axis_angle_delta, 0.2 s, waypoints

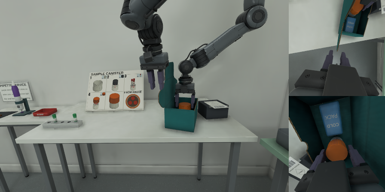R 276 -31 76, 0 0 -100, 96 27 0, 73. L 279 220 231, 6 -22 -97, -96 -27 0, 26. Base. Camera -29 652 330, 64 -73 -25, -76 -65 -6

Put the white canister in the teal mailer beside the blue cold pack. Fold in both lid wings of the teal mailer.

right position: 0.0 0.0 0.1; rotation: 0.50 -0.78 0.38 0.1; gripper: 7.4
left position: 0.0 0.0 0.0
base: 0.0 0.0 0.0
